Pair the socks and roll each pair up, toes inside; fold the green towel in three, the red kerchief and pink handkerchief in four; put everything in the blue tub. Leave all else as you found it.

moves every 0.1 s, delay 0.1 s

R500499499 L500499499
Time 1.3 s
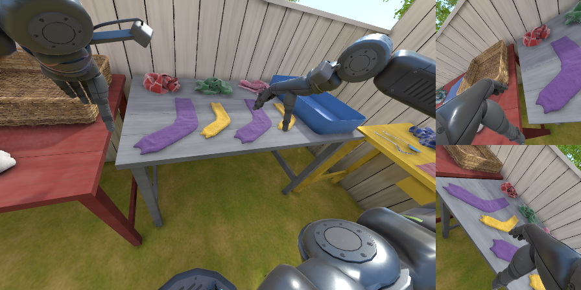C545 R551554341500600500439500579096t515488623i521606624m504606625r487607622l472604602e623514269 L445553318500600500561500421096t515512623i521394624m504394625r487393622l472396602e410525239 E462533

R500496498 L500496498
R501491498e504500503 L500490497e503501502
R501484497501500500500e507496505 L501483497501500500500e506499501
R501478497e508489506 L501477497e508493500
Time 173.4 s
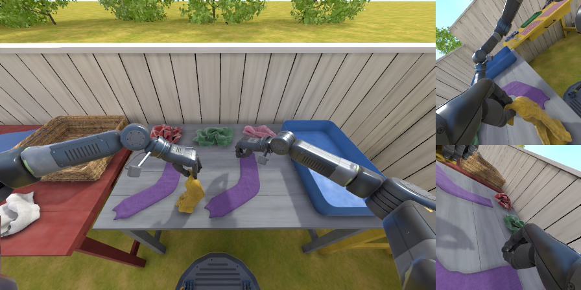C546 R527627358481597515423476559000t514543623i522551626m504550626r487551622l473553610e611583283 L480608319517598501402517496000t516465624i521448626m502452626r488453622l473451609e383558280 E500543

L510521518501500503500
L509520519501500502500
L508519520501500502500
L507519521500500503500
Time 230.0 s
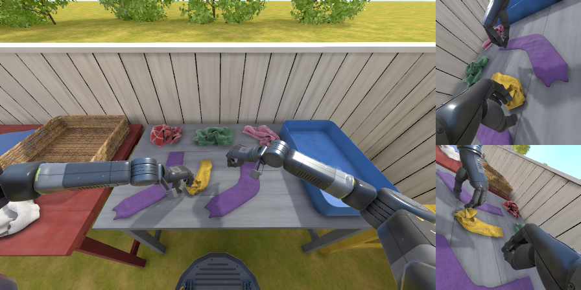C546 R515627345479597515420474554000t513544622i522552626m504551626r487551622l473553609e609590280 L466635321496600495434494425030t515476624i521431625m504430625r487430621l473429609e382560278 E500543

R482502507501495501500 L495509493496501504500
R482503508501495501500 L501510500496500504500
R482505509501495501500 L508507507497500503500
R482507509500495501500 L512503510498500502500
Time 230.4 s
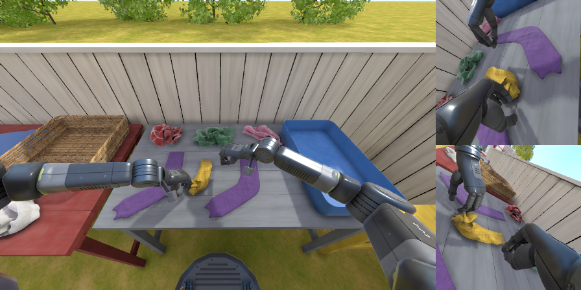C546 R508628349476596514417472549000t513544622i522552626m504551626r487551622l473553609e603591285 L464639319490599490434486426030t515476624i521431625m504430625r487430621l473429609e383560279 E500543

R482507508500495501500 L514499513499500501500
R482507507501495501500 L513499513499500501500
R482508507501495501500 L512499512499500501500
R483509508501495501500 L512499511
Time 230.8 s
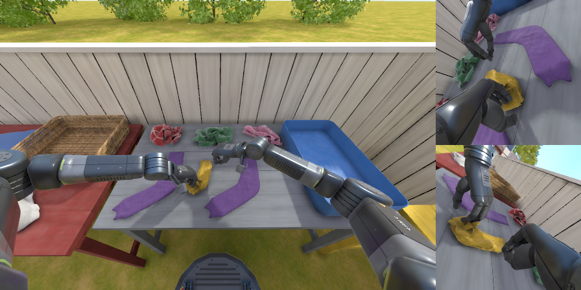C546 R499632352474596513414471542000t513544622i522552626m504551626r487551622l473553609e596592289 L470640324488599488434483427030t515476624i521431625m504430625r487430621l473429609e389561285 E500543

R483510508501495501500 L511500509
R483510507501496501500 L510500508501500499500
R484510506501496501500 L507501506503500497500
R486509506501496500500 L504502503506500495500
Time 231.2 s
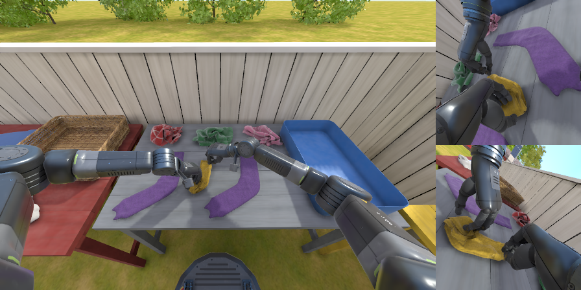C546 R493636355472595512412470537000t513544622i522552626m504551626r487551622l473553609e587594292 L473640328489599487434483427030t515476624i521431625m504430625r487430621l473429609e393562289 E500543

R489507505500497500500 L501504500507500495500
R492504503500498501500 L500503499506500495500
hold
R500500499
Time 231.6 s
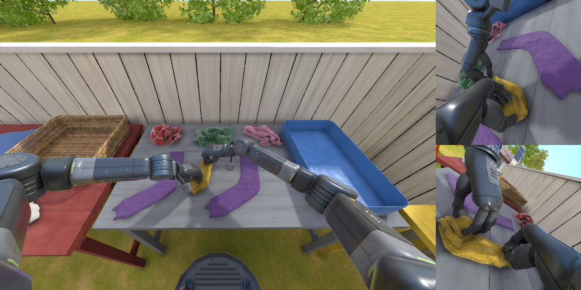C546 R488640358471595510410469532000t513544622i522552626m504551626r487551622l473553609e581596294 L475642329496600496433494426030t515476624i521431625m504431625r487430621l473429609e391565287 E500543

hold
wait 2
R500499499
hold
hold
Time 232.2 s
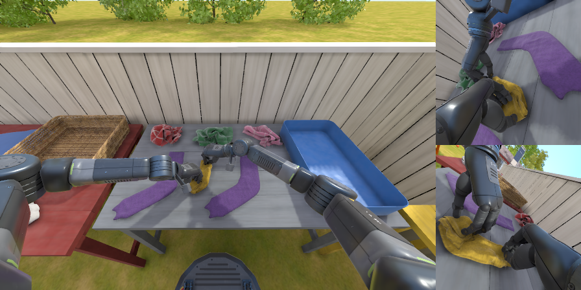C546 R488640357471595511411469532000t513544622i522552626m504551626r487551622l473553609e580596294 L475642329496600496433495426030t515476624i521431625m504431625r487430621l473429609e391565286 E500543

hold
R501503500 L503499501501500498500
R501507500 L505499502503500497500
R501508499 L505501502504500496500
R500506499t501501500i500499499r500498500l500499500 L504503501505500496500
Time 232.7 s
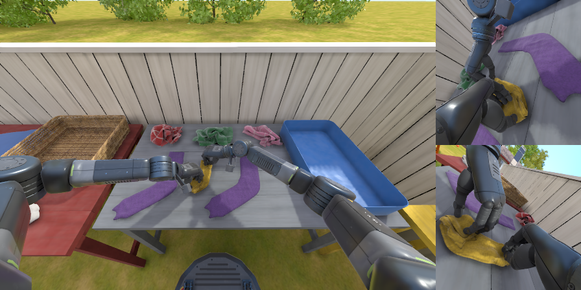C546 R488642358471595510411469532000t513544622i522552626m504551626r487551622l473553609e580597293 L476642330499600499433499426030t515476624i521431625m504431625r487430621l473429609e391566286 E500543

R501504499t503513496i499492497m501496498r500496500l500496500 L502504500504500496500e498506496
R502503500t505525489i498486493m501492496 L501504499503500497500
R502502501t506531484i498484491m501490495 L501503499
R502501501
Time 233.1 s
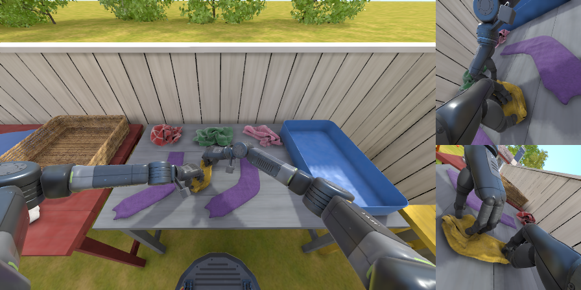C546 R488644358471595511411469532000t512547622i521549625m504551626r487547622l472549609e579598293 L477643331504600504433506426030t515476624i521431625m504431625r487430621l473429609e390569284 E500543

Rt507528485i498484491m501490494
hold
R501499500
Ri498484492 Li500499500
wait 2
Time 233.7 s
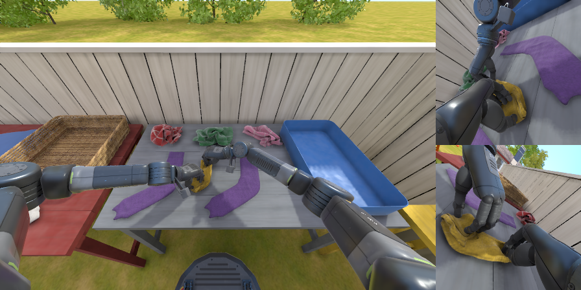C546 R488644359471595511411469532000t513551621i522549625m504554626r487547622l473549609e579598293 L477643331504600504433506426030t515476624i521431625m504431625r487430621l473429609e389569284 E500543

hold
L500500499t500499501
Li501498501
hold
Lm501499501
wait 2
L500501498t500493500i500506500m500505500r500504500l500505500
L500501497i499507500m499506500
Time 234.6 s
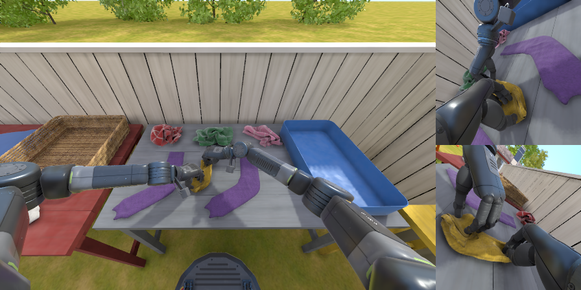C546 R488644359471595511411469532000t511551621i520549625m504554626r487547622l473549609e579598293 L477643331504600504433506426030t515475625i522430626m505431626r487430621l473429609e389569284 E500543

L499501496t500493499i499507499r500504500l500505500
L498501496t500493499i500508499m500506499r500504500l500506500
L497501496t500494499m500506499r500504500l500506500
L497501496i500505500m500506500r500504500l500506500
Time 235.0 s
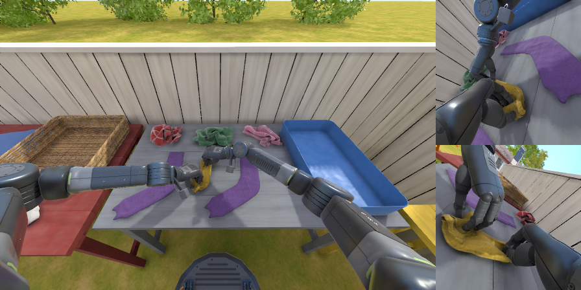C546 R488644358471595511411469532000t511551621i520549625m504554626r487547622l473549609e579598293 L476643330504600504433506426017t515468625i521437625m504436626r487435621l472435610e389569283 E500543

L498501495t500496500i500505500m500505500r500504500l500506500
L498501495t500496500i500506500m500506500r500504500l500506500
L498502495t500496500i500507499m500507499r500504500l500506500
L498502496t500495500i500507499m500507499r500505500l500506500
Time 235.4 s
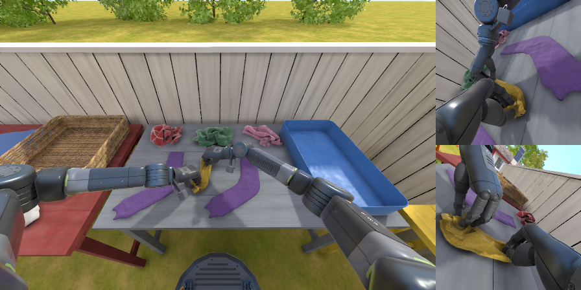C546 R488644358471595511411469532000t511551621i520549625m504554626r487547622l473549609e579598293 L475643329504600505433506426008t515464625i521442626m504441626r487440621l472443610e388569282 E500543

Lt500494500i500507499m500507499r500505500l500506500
L499502497t500493499i499507499m500502499r500505500
Lt500494499i499508498r500505500l501503499
Lt500488496m501506497r500508500
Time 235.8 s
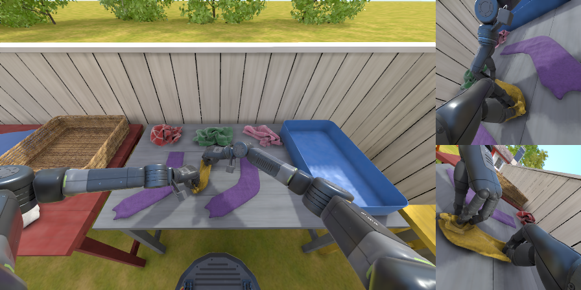C546 R488644358471595511411469532000t511551621i520549625m504554626r487547622l473549609e579598293 L475643329504600505433506426003t515463626i522446627m503444627r487445622l472450610e387569282 E500543

Lt502475490i499513494m501510496
Lt504464482i498520491m501513495
Lt505462480i497522489m501512494
hold
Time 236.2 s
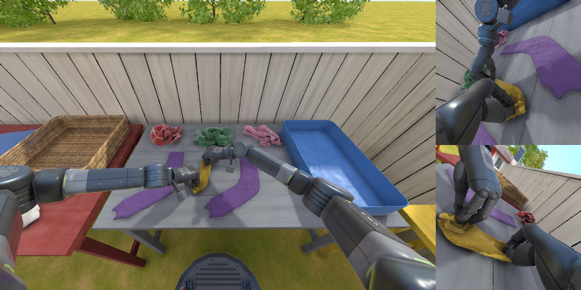C546 R488644358471595511411469532000t511551621i520549625m504554626r487547622l473549609e579598293 L475643329504600505433506426000t515460625i521445627m504445626r487453622l473451609e387569282 E500543

Lm501512494
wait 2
L500500498497500502500
L501497498495500505500
L502494499493500507500
L502491500492499508500
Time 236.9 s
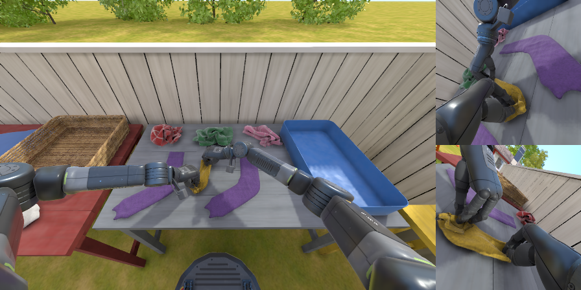C546 R488644358471595511411469532000t511551621i520549625m504554626r487547622l473549609e579598293 L475642328502600501433502426000t516459625i523445627m505446626r487453622l473451609e388567283 E500543

L502490501491499509500
L502492500491500509500
L502493500491500509500
L502494500491500509500
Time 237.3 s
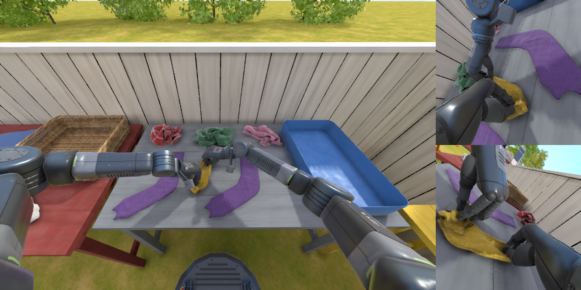C546 R488644358471595511411469532000t511551621i520549625m504554626r487547622l473549609e579598293 L475640328490599489435485426000t516459625i523445627m505447625r487453622l473451609e394562290 E500543

L502494501490500508500
L502495501490500508500
L502496501491500509500e520490514
L502497500491501508500
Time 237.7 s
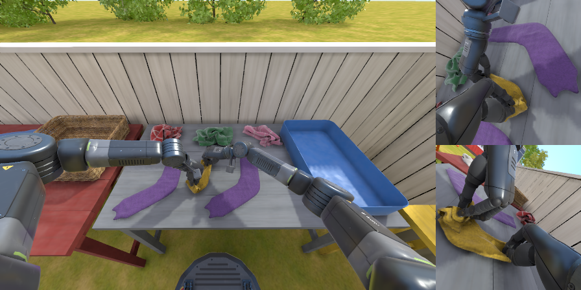C546 R488644358471595511411469532000t511551621i520549625m504554626r487547622l473549609e579598293 L475637328478594475438467429000t516459625i523446627m505447625r487453622l473451609e401558296 E500543

L502498500493501507500
L502499500495500505500
hold
L500499500499500501500
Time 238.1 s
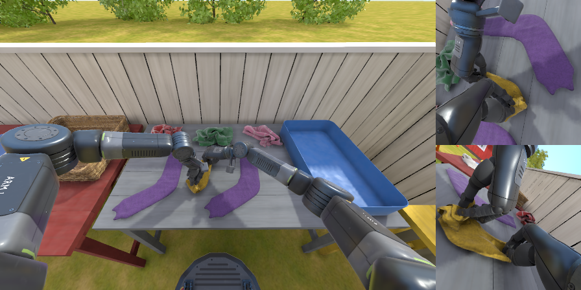C546 R488644358471595511411469532000t511551621i520549625m504554626r487547622l473549609e579598293 L475637328469588465441453434000t516459625i523446627m505447625r487453622l473451609e407556300 E500543

L500499499
hold
R500498499
R503493499500502499500 L500498499
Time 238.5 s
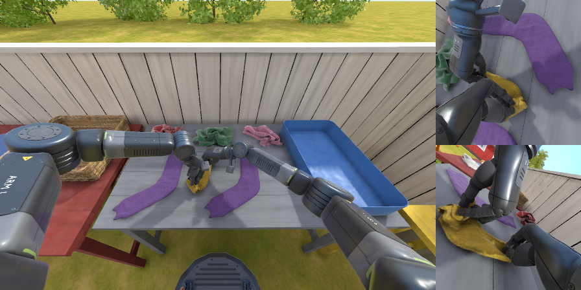C546 R488644358471595511411469532000t511551621i520549625m504554626r487547622l473549609e579598293 L475637328468588464442452434000t516459625i523446627m505447625r487453622l473451609e408556300 E500543

R507486498500504499500 L501496500
R514479496500506498500 L501494500
R521476493499508498500e527486498 L501494500499500501500
R527477490499509498500e532487494 L500495499
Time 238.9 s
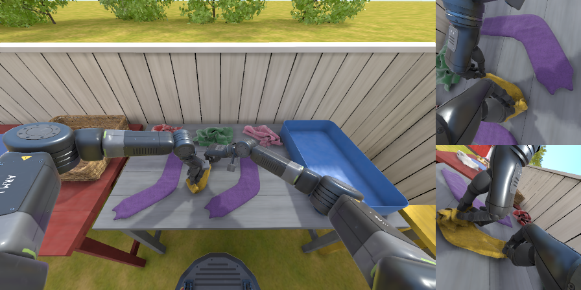C546 R492638357474596512412471538000t511551621i520549625m504554626r487547622l473549609e583595293 L475636328468588464442452434000t516459625i523446627m505447625r487453622l473451609e408555300 E500543

R529482487499508499500e532492489 L500496499
R530487483499508499500r500504500l500502501e531495485 L500497498
R529490481499507499500l500504500 L500496498499500501500
R528494478499507499500l500504500 L499496498
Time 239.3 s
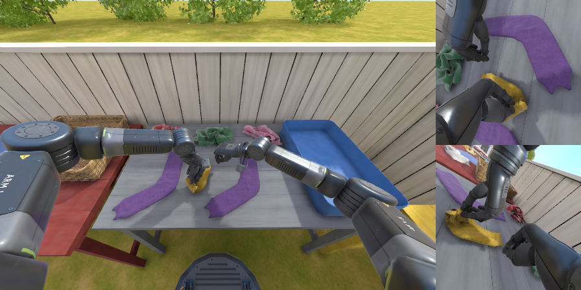C546 R505631352477596514417473549000t511551621i520549625m504554626r487548622l472550609e597591289 L475634328467587463442451435000t516459625i523446627m505447625r487453622l473451609e408555300 E500543

R527497476499507499500t507519490i500487494m501489495 L499496499
R524498473499506499500t505510495i501493497m500492497 L499496499
R520499471499504498500t503502498i501497499m499495498 L499496498
R514499475499503499500t501495501i500501501m499497499 L499496498
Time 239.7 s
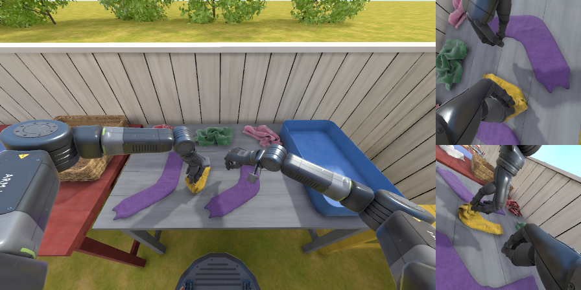C546 R516630342480597515422475557000t513550621i523549625m504554626r487551622l472553609e609591279 L474633328467587463442450435000t516459625i523446627m505447625r487453622l473451609e408554300 E500543

R509499481499502499500i500501501
R504499490i500501501
R501499496500501500500t501498500
hold
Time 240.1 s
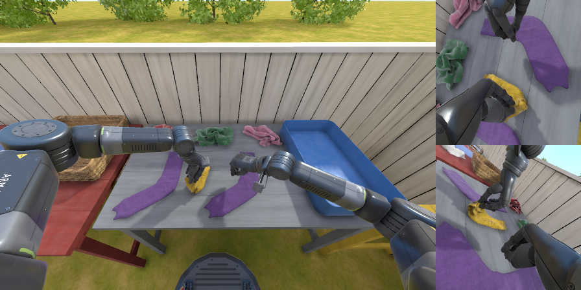C546 R519630336481597515423476559000t512547622i523551626m503553626r487551622l472553609e614590274 L474632328467587463442450435000t516459625i523446627m505447625r487453622l473451609e407553300 E500543

hold
hold
L500499499498499501500
L500500500496499502500
L501502501493499504500
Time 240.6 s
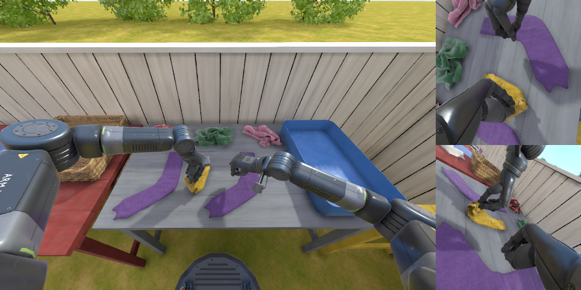C546 R519630336481597515423476560000t512546621i523550626m503552626r487551622l472553609e614591274 L474632328466586461443448436000t516459625i523446626m505447625r487453622l473451609e408553301 E500543

L502504502491498505500
L503505502490497506500
L503505503491497505500
Ri501501500 L503505506494496503500
